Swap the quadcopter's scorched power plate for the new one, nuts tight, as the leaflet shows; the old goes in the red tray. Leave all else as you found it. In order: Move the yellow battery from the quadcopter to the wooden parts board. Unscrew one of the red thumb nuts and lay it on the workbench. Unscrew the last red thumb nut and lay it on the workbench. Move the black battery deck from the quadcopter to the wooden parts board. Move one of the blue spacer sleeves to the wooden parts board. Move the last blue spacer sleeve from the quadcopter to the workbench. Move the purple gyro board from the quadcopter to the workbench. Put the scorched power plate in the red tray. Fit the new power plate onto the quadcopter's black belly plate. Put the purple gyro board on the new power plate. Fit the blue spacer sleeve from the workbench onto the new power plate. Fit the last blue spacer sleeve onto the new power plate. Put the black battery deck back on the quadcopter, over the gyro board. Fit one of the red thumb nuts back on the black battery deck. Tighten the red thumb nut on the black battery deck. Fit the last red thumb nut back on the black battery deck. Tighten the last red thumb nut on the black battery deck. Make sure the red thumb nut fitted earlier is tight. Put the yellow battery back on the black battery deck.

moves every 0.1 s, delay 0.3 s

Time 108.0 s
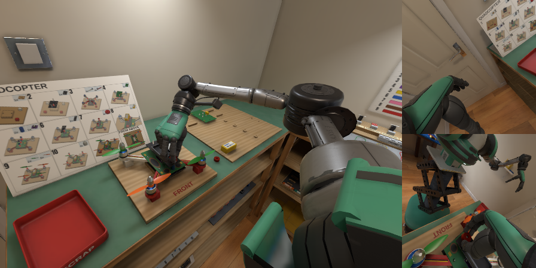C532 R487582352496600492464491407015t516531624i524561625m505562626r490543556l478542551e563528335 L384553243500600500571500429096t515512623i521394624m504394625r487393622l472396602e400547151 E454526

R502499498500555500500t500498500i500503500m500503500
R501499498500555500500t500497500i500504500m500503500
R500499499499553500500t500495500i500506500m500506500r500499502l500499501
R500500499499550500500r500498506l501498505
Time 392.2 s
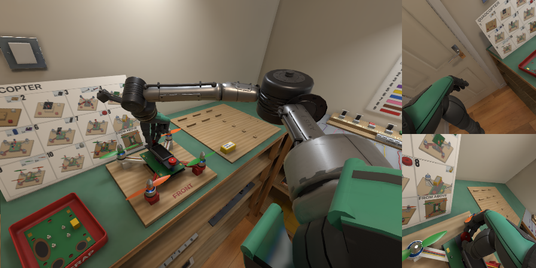C532 R467581371499600500532501595015t514531624i523562625m506559624r490543556l478542551e546524338 L384553243500600500571500429096t515512623i521394624m504394625r487393622l472396602e400547151 E454526

R499499501500532499500e471493493
R499500501500522499500e479494494
R499499502500513500500
hold
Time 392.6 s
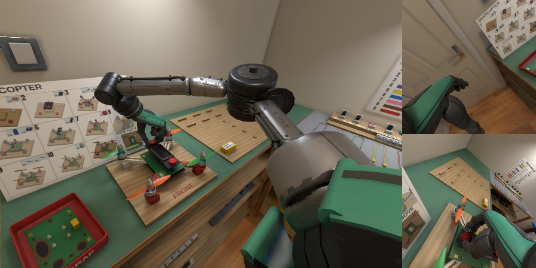C532 R467581371499600500584501555015t514531624i523562625m506559625r490543556l478542551e528523337 L384553243500600500571500429096t515512623i521394624m504394625r487393622l472396602e400547151 E454526

R499500501500501500500
hold
R499499502t505517495i499490497m500494498
R499497502500494500500t502507498i499496499m500498499
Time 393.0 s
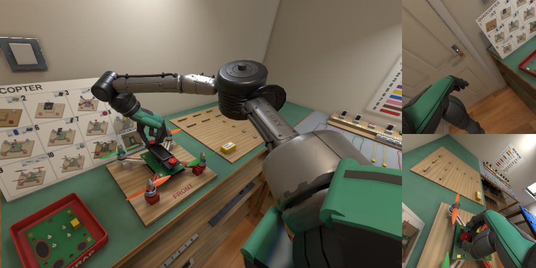C532 R467581371500600500591501541015t514531624i523562625m506560625r490543556l478542551e523522335 L384553243500600500571500429096t515512623i521394624m504394625r487393622l472396602e400547151 E454526

R500494502500485500500t500499500i500501500m500501500
R500493502500470501500t500499500e524488502 Le500500499
R500495501500455501500t500499500i500502500m500502500e536488503
R500499499500447501500t500497500i500503500m500502500e545493503
R501499499500445501500t500495500i500505500m500506500r500499501l500500501
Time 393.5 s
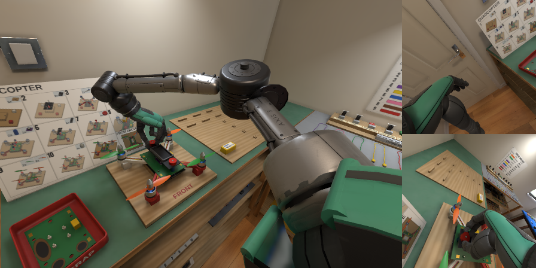C532 R467581371500600499587500550017t514529624i523563626m506561625r490543556l478542551e525521335 L384553243500600500571500429096t515512623i521394624m504394625r487393622l472396602e400547151 E454526

R501500499500444501500t501496500i500504500m500507500r500498504
R500500500500444501500i500503500r500499503l501498505e554511497
R500500500500445502500r500499507l500499503
R501499499500445502500r500499505
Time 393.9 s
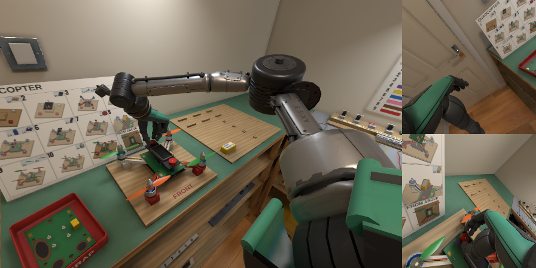C532 R467580371500600499533501595023t514527624i523566625m506563625r490543556l478542551e542518336 L384553243500600500571500429096t515512623i521394624m504394625r487393622l472396602e400547151 E454526

R501499500500448502500r500500504l501498503e534514492
R501500500500451501500m501500500r500500502l501498503
R500500501500454501500r500500502l501499503
R500499501500455502500
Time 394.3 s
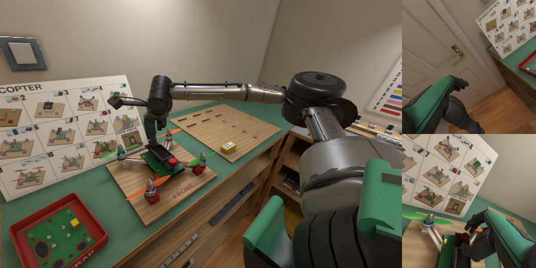C532 R467580371501600499454501589029t515525624i523569625m506569625r490541563l478540555e562524334 L384553243500600500570500429096t515512623i521394624m504394625r487393622l472396602e400547151 E454526

R500499501499456502500l500500501
R500500502499454501500l500500501
R500500501499451501500e476513509
R499500500499448501500
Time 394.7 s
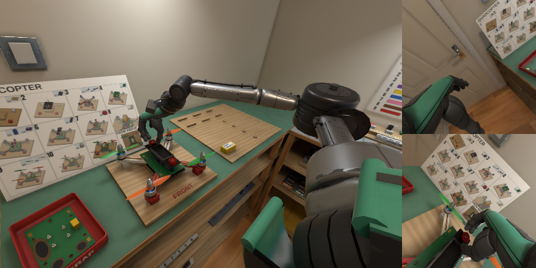C532 R467580371501600500408501539029t515525624i523569625m507569625r490541565l479539558e568528333 L384553243500600500571500429096t515512623i521394624m504394625r487393622l472396602e400547151 E454526

R499501500499446501500
R499499500499445501500
R499500499499445500500e436501504
R499502498499455500500
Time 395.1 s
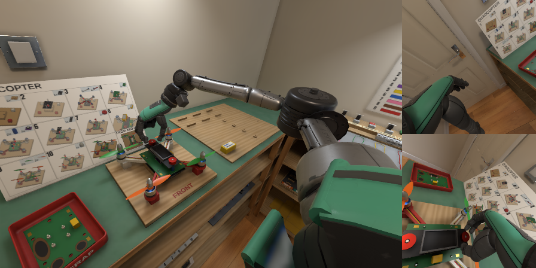C532 R467580371500600501405501470029t515525624i523569625m507569625r490541566l479539559e559531336 L384553242500600500570500429096t515512623i521394624m504394625r487393622l472396602e400547151 E454526

R499505498499469500500
R501506499500483499500
hold
R501501500500499499500i501502500
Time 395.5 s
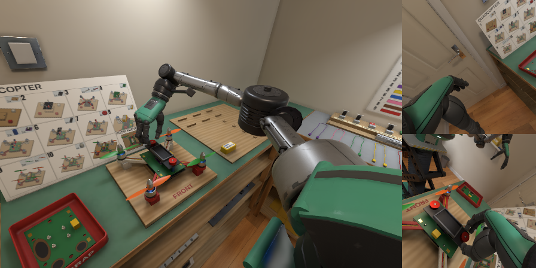C532 R467580371499600500451499413029t515525624i523569625m507569625r490541566l479539559e536533339 L384553243499600500571500429096t515512623i521394624m504394625r487393622l472396602e400547151 E454526

hold
Ri501501500m500499500
Rt500505500i501495500m500495500
Rt500509500i501492500
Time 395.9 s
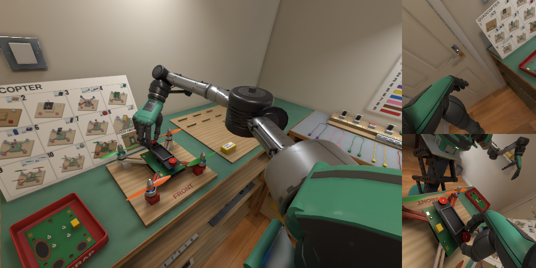C532 R466581371499600500465499406029t515525624i523568625m507569625r490541566l479539559e530534338 L384553243500600500571500429096t515512623i521394624m504394625r487393622l472396602e400547151 E454526

Rt500506500i500497500m500495500
Rt500498500i500502500m500495500
Rt501504499i500498500m500498499
Rt502512497i499494499m499495498r500500498l500501498
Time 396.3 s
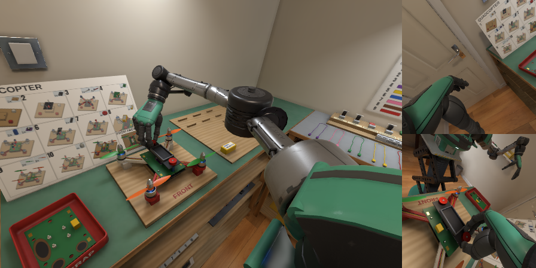C532 R466582371499600500465499406020t515529624i524563625m507565625r490541566l479539559e530534338 L384553243500600500571500429096t515512623i521394624m504394625r487393622l472396602e400547151 E454526

Rt502520494i499490498m499492496r500500497l501500497
Rt502520493i499491497m499491496l501501497
R500500500500505500500t502516495m500492497r500500497l501501498
R500500500500511500500t502515496m500493498r500500497l501501498
R501499500500521500500t502513497i499492498m500494498l500500498
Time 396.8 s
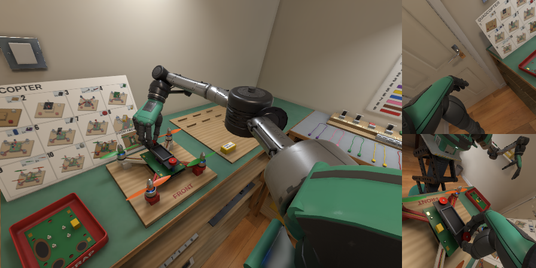C532 R467582371500600500465500406017t514530624i523563625m506562625r490541564l478539558e530534338 L384553243500600500571500429096t515512623i521394624m504394625r487393622l472396602e400547151 E454526

R501499500500531500500r500500497l500500498e539496502
R501500500500541500500t503515495m500493497l500500498
R501500500500549500500t504517495i498491497m500492497r500501497l500501498
R501499500500553500500t504520493i497490496m499491496l500501498
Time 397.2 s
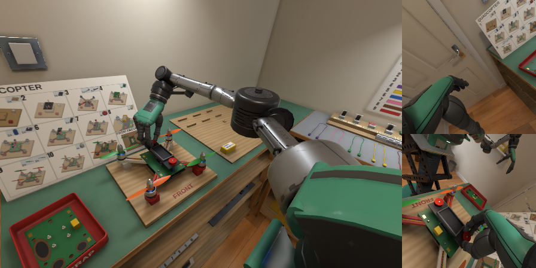C532 R467582371500600500450500413016t514531624i524562625m506562625r490541561l479540555e536534339 L384553243500600500570500429096t515512623i521394624m504394625r487393622l472396602e400547151 E454526

R501499500500554500500i497489496r500501498e547493489
R501499500500551500500r500501499l500501499
R500499500500548500500r500501499
R500499500500546500500
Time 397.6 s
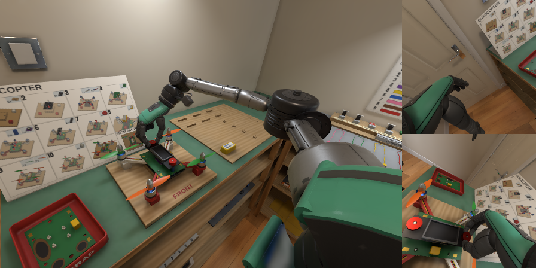C532 R467582371501600500407500463016t514531624i524562625m506562625r490541558l478541552e557533337 L384553243500600500570500429096t515512623i521394624m504394625r487393622l472396602e400547151 E454526

R500499500501545500500
R500500500501545500500
R500500500500549500500
R500500500500552499500t508517494i498488496r499501499e477488508
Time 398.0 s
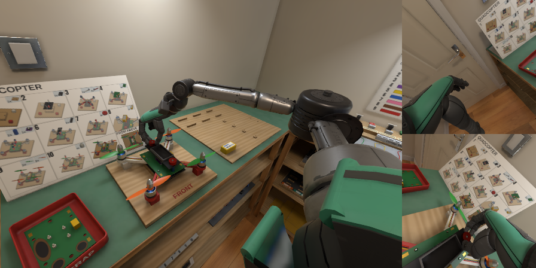C532 R467582371500600499406501533015t513532624i523563625m506562625r490542556l478542551e568531334 L384553243500600500571500429096t515512623i521394624m504394625r487393622l472396602e400547151 E454526

R500501501500554499500
R499500501500554499500
R499501501500555499500e452487508
R499500501500555498500t506519494m500493497
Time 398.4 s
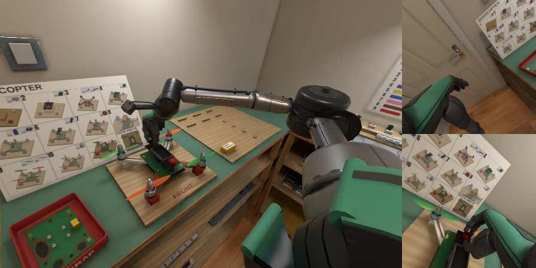C532 R467582371500600499449501586015t512533623i523563625m506562625r490542556l478542551e564528335 L384553243500600500571500429096t515512623i521394624m504394625r487393622l472396602e400547151 E454526

R499500501500554498500
R499500501500553498500
R500500500500548499500m500495498e456497496
R500500500499542499500e463492493
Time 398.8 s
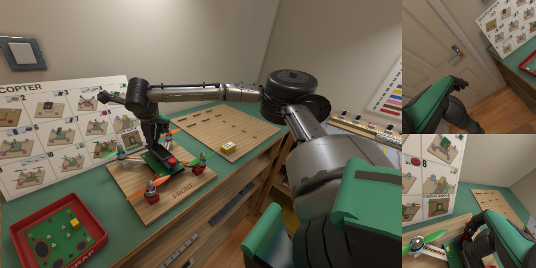C532 R467581371499600499525501597015t514531624i523562625m505560624r489543556l478542551e546523338 L384553243500600500571500429096t515512623i521394624m504394625r487393622l472396602e400547151 E454526

R499500501499531499500
R499500501499521499500e479494494
R500500501500512500500
hold
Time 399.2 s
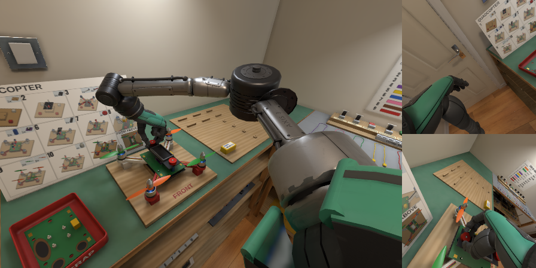C532 R467581371499600500581501559015t513531624i523562625m506560624r489543556l478542551e528522336 L384553243500600500571500429096t515512623i521394624m504394625r487393622l472396602e400547151 E454526

R500500501499501500500
hold
R500500501499499500500t505516495i499491497m500495498
R500497501500493500500t502506499i500496499m500498500
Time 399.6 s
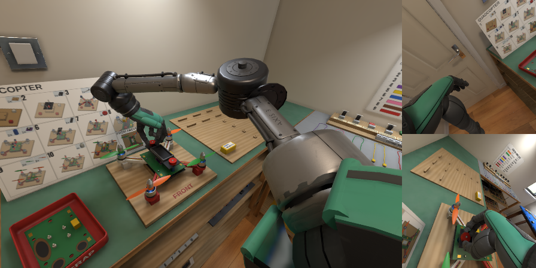C532 R467581371500600501591500541015t513531624i523562625m506561625r489543556l478542551e523521335 L384553243500600500571500429096t515512623i521394624m504394625r487393622l472396602e400547151 E454526

R500494501500484500500t500499500i500501500m500501500
R500494501499469501500t500499500m500501500
R500498500499454501500t500498500i500503500m500502500e537492504
R501500499500446501500t500495500i500505500m500506500r500499502l500499501
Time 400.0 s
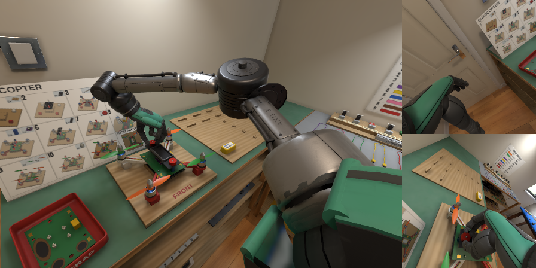C532 R467581371500600500589500545016t513530624i524562625m506561625r489543556l478542551e524521335 L384553243500600500571500429096t515512623i521394624m504394625r487393622l472396602e400547151 E454526

R501499499500445501500t501495500i500506500m500507500r500498504l501498503
R501500499500445501500t502496500r500499503l501498506e552505499
R500500499500444501500m501503500r500499506l500500504
R500500499500444501500l500500503
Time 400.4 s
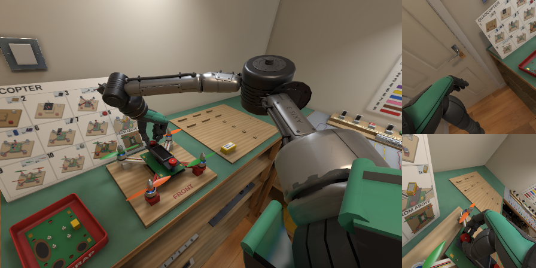C532 R466580371500600500549500587021t513528624i523565625m506563625r489543556l478542551e538518336 L384554243500600500570500429096t515512623i521394624m504394625r487393622l472396602e400547151 E454526

R500499500500445501500r500500504l500500502
R501500500500448501500r500500502e532513492
R501500501499452501500r500500502l500500502
R500499501499454501500l501500501
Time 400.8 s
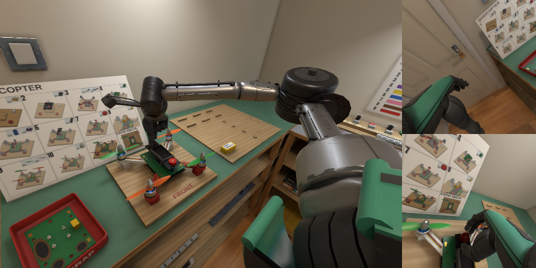C532 R466580371500600500471500596029t515524624i523569625m506569625r490541563l478540556e559522335 L384553243500600500571500429096t515512623i521394624m504394625r487393622l472396602e400547151 E454526

R500499501499455502500
R500500501499455502500l501499501
R500499501499454502500
R500499501499451501500e475512509
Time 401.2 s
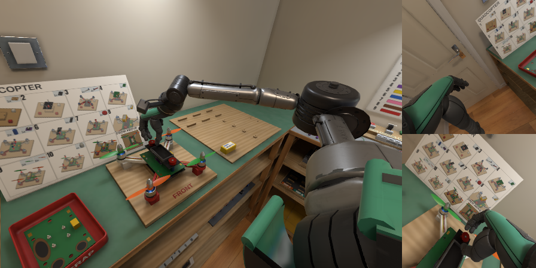C532 R467580371501600500415501552030t515524624i523569625m507569625r490541565l478540559e568527333 L384553243500600500570500429096t515512623i521394624m504394625r487393622l472396602e400547151 E454526

R500500501499448501500r500500501
R499501500499446501500
R498500500499445501500
R499500499499446501500e437500505
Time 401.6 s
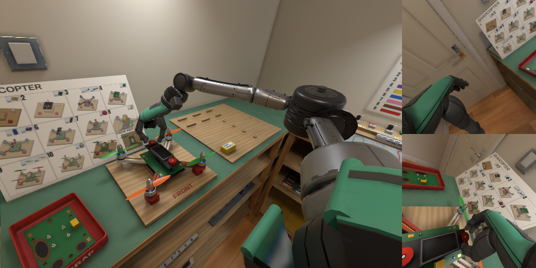C532 R467580371501600501401501487030t515524624i523569625m507569625r490541566l479539560e562530335 L384553243500600500571500429096t515512623i521394624m504394625r487393622l472396602e400547151 E454526

R499502498498457500500
R499504499499471500500
R500505499499485499500
R500502499500494499500
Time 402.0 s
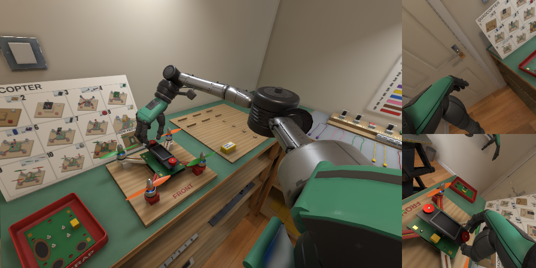C532 R467580371499600501439500420030t515524624i523569625m507569625r490541566l479539560e541533339 L384553243500600500571500429096t515512623i521394624m504394625r487393622l472396602e400547151 E454526

Ri501501501
hold
Ri501501501m500499501
Rt500506500i501496500m500494500
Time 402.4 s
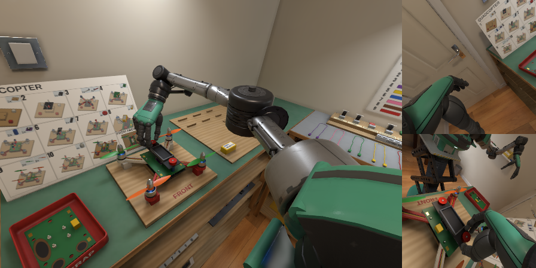C532 R466582371499600499464499407029t515524624i523568625m507569625r490541566l479539560e530534338 L384553243500600500571500429096t515512623i521394624m504394625r487393622l472396602e400547151 E454526

Rt500510500i501495500m500495500
Rm500495500
R501500500t500498500i500496500m500495500
Rt501502499i500499499m500499499
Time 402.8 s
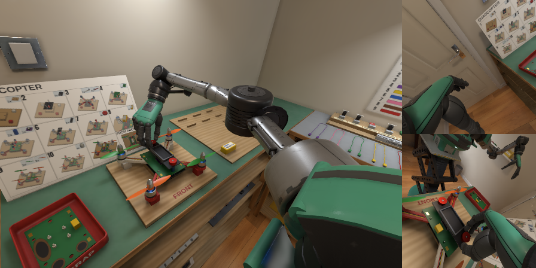C532 R466582371500600500464500407023t515527624i523565625m507566625r490541566l479539560e530534338 L384553243500600500571500429096t515512623i521394624m504394625r487393622l472396602e400547151 E454526

Rt502511497i499495498m500496498r500500498l500500498
Rt503520494i499492497m499494497r500500497l501500497
R501500500500501500500t502515496i499494498m499495498
R501499500500506500500t503515496i499492498m500494498r500500497l501501497
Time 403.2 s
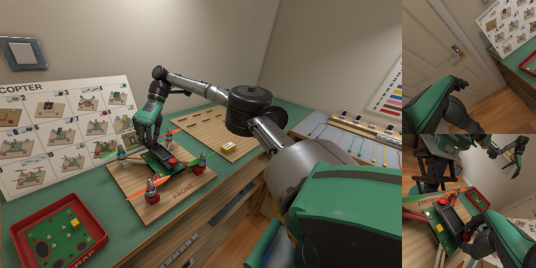C532 R466582371500600500464500407019t514528624i524563625m507563625r490541566l479539560e530534338 L384553243500600500571500429096t515512623i521394624m504394625r487393622l472396602e400547151 E454526

R501499500500512500500t503516495i499491498m500493498r500500497
R501499500500522500500t504518494i498490497m500492497l500500498
R501500500500532500500t504519494i498490497r500500497l500500498
R501499500500542500500l500500498e551496498
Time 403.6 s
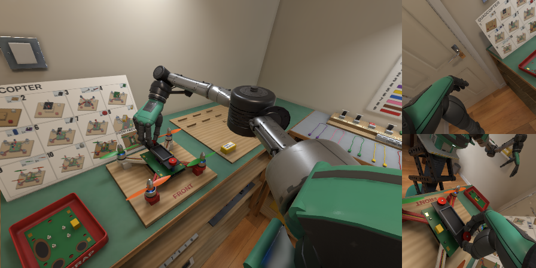C532 R467582371500600500459500409017t514531624i524563625m506563625r490540562l479540556e532534338 L384553243500600500571500429096t515512623i521394624m504394625r487393622l472396602e400547151 E454526

R501499500500549500500r500501497l500501498
R501499500500553500500
R501499500500554500500
R500499500501552500500i498489496m499491496r500501498l500501498
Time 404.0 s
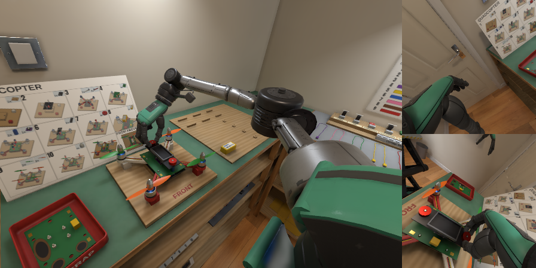C532 R467582371501600500420500440016t513531624i524562625m506563625r490540559l479540554e546533339 L384553243500600500570500429096t515512623i521394624m504394625r487393622l472396602e400547151 E454526

R500499500501548501500e524494492
R500499500501546501500
R500499500500545500500t505519494m500492497r500501499
R500500500500545500500t506512496i499492498m500495498
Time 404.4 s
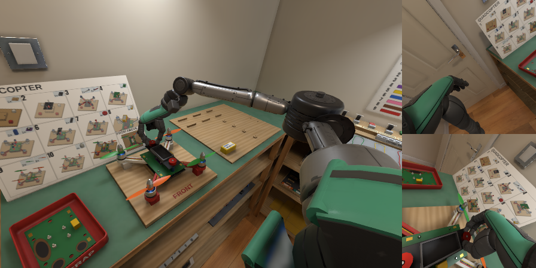C532 R467582371501600500401501511016t513531624i524562625m506562625r490542557l478541552e565532335 L384553243500600500571500429096t515512623i521394624m504394625r487393622l472396602e400547151 E454526

R500500500500549500500t509514496m500493498
R500500500500552499500t510516495i498490497m500492497e475489508
R499501500500554499500t511517495i497488496
R498501500500554499500e456486509
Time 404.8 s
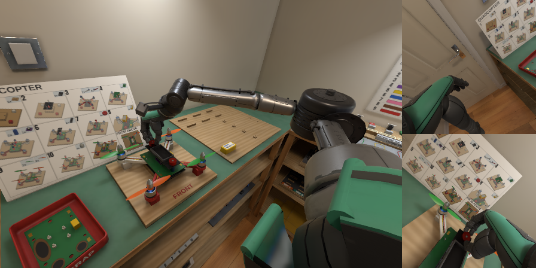C532 R467582371500600500428500570014t510533623i525562625m506562625r490542556l478541551e568530333 L384553243500600500571500429096t515512623i521394624m504394625r487393622l472396602e400547151 E454526

R498501500500555499500t511517494
R498502501500555499500i497488495
R498502501500554498500e448494501
R498501501499553498500t513518494
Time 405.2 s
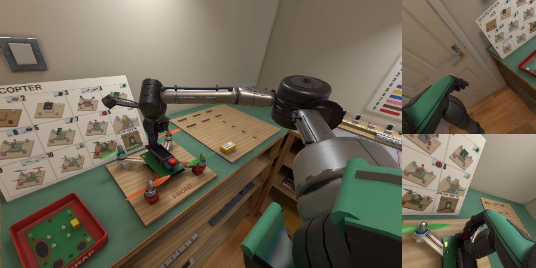C532 R467581371499600499497501600013t510533623i525562625m506560624r490543556l478541551e556526337 L384553243500600500571500429096t515512623i521394624m504394625r487393622l472396602e400547151 E454526

R498501501499548499500e455499496
R499502501500541499500t515519494e464497494
R499502501500530499500e473493493
R499503501499521499500t513512497i497492498m500497499
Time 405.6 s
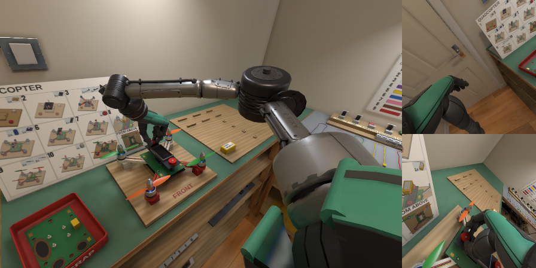C532 R467581371499600500567501574013t509533623i525561625m506560624r490543556l478541551e535523338 L384553243500600500571500429096t515512623i521394624m504394625r487393622l472396602e400547151 E454526

R499504501499511499500t502507498i499498500m500497498r500500501l500500501e487499497
Rt503508497m500496498e494498498
R500505500499501500500t503510496i499498499
Rt504511496i499497499m500495497
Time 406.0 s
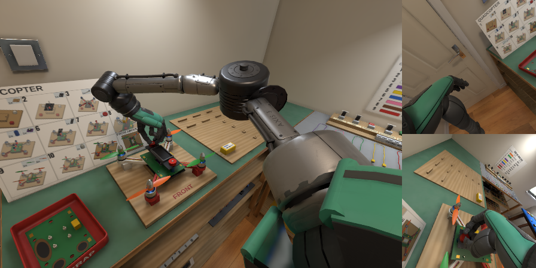C532 R466581372500600501590500543007t514537622i523557623m506560625r490543556l478541551e524522336 L383554243500600500571500429096t515512623i521394624m504394625r487393622l472396602e400547151 E454526

hold
Rt504513495i499496499m499494497
hold
hold
R500504500r499501499l501500499
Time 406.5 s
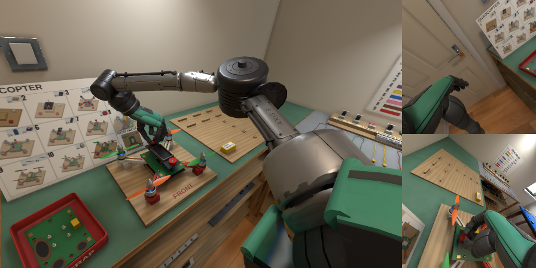C532 R467580371500600501591500541007t513537622i523557623m506561624r490542557l478541552e523520335 L384553243500600500571500429096t515512623i521394624m504394625r487393622l472396602e400547151 E454526

R500503500
R500498500
R500493500
R500489500
R500486500
R500491499t502507498i500496499m500496499
R500496499e499495499
Rt500489505i501506502m501506503r501497510l501498509e499492497 Le500501501
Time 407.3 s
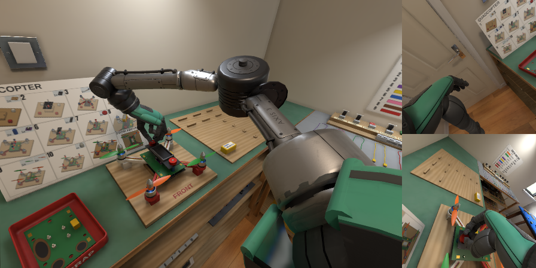C532 R467578371500600501591500541000t515544620i522555623m505556622r490543556l478541551e523520334 L384553243500600500570500429096t515512623i521394624m504394625r487393622l472396602e400547151 E454526

R500499500t499487505i501505502m501506504r501497509l501498508
Rr500498507
Rr500500502
R500499500r500500501l500500501
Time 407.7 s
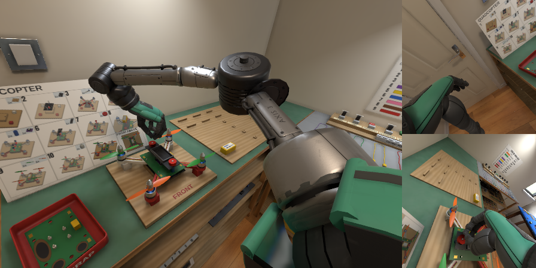C532 R466576371500600500591500541000t516545620i523555624m505555622r490542558l479541553e523518334 L383554243500600500571500429096t515512623i521394624m504394625r487393622l472396602e400547151 E454526

Rr500500501
hold
hold
R499499499500492500500t500494500i500506500m500505500
R499499498500482500500t500491500i500510500m500509500
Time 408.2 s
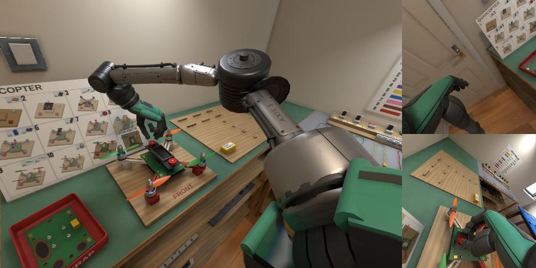C532 R466576371500600500591500541011t515534624i524560625m506560626r490540566l479539559e522517334 L384553243500600500570500429096t515512623i521394624m504394625r487393622l472396602e400547151 E454526

R500499499500469501500e524490502
R501499500500458501500
R501499499500451501500i500501500
R501501499500452501500
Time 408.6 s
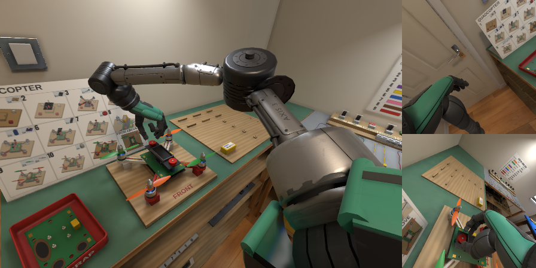C532 R466576371500600500582500557024t515527624i524567625m506567626r490540566l479539559e525516334 L384553243500600500570500429096t515512623i521394624m504394625r487393622l472396602e400547151 E454526

R500505499500463500500e535503501
R500510500500476500500e523503500
R500512500500488501500
R500510500500496501500
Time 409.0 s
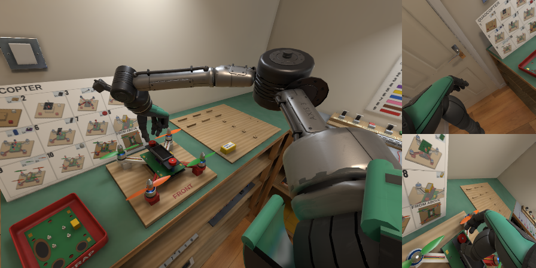C532 R466576371500600500529500596030t515525624i524569625m506569626r490540566l479539559e541515335 L384553243500600500570500429096t515512623i521394624m504394625r487393622l472396602e400547151 E454526

R500508500
R500505500
hold
hold
